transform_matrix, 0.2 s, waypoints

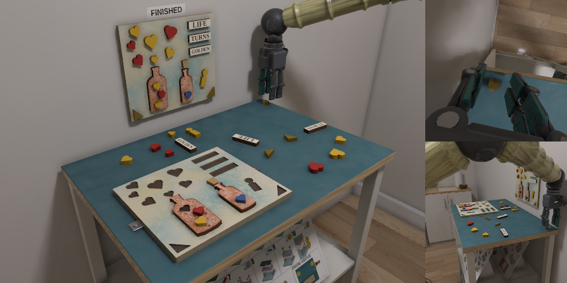R 841 -379 44, 0 0 -100, -97 24 0, 44. Base. Camera 157 582 477, 63 -62 -47, -71 -70 -2
matrix: -0.238 -0.971 0.002 0.841 -0.971 0.238 -0.003 -0.379 0.003 -0.003 -1.000 0.044; gripper: 0.044
base: 0.000 0.000 0.000

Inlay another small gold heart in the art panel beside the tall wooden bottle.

matrix: -0.238 -0.971 0.002 0.840 -0.971 0.238 -0.003 -0.378 0.002 -0.003 -1.000 0.038; gripper: 0.039
